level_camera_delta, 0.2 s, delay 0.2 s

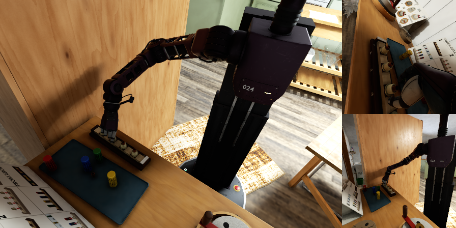R -190 677 556, -17 98 -2, 14 1 -99, 27, tips 12 12 105, 12 66 105, 5 37 62, -8 35 53, -19 34 48. Base. Camera 739, 6 69 72, 100 -8 0

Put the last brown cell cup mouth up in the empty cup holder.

R497482491500501500499t500500500i500499500m500500500r500499501l501500501 B500500500
